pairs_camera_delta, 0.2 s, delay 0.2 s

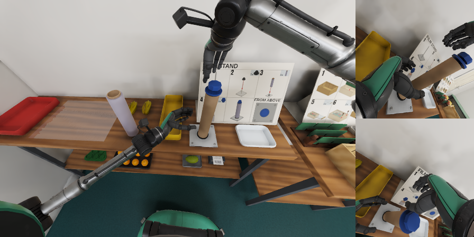R 105 -156 423, 2 67 75, 12 -74 66, 47, tips 23 20 124, 21 81 125, 4 82 125, -12 82 122, -28 84 109. L 58 0 497, 100 -5 2, 5 74 -67, 78, tips 15 -1 124, 21 -93 125, 4 -94 125, -12 -94 122, -27 -91 108. Base. Head 6 39. Camera 504, -2 -67 -74

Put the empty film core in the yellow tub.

R: position x=-14 y=+38 z=-33 rotation rx=+0.3 ry=+0.1 rz=+0.2 grip=+7 thumb thumb_x=-7 thumb_y=-7 thumb_z=+0 index index_x=+0 index_y=+1 index_z=+0 middle middle_x=+0 middle_y=+0 middle_z=+0 ring ring_x=+0 ring_y=+0 ring_z=+0 little little_x=+0 little_y=+0 little_z=+0 | L: position x=+1 y=+0 z=+0 rotation rx=+0.0 ry=+0.0 rz=+0.1 grip=+1 thumb thumb_x=+0 thumb_y=+0 thumb_z=+0 index index_x=+0 index_y=+0 index_z=+0 middle middle_x=+0 middle_y=+0 middle_z=+0 ring ring_x=+0 ring_y=+0 ring_z=+0 little little_x=-1 little_y=-3 little_z=-1 | base forward=+0 left=+0 turn_left=-0.1
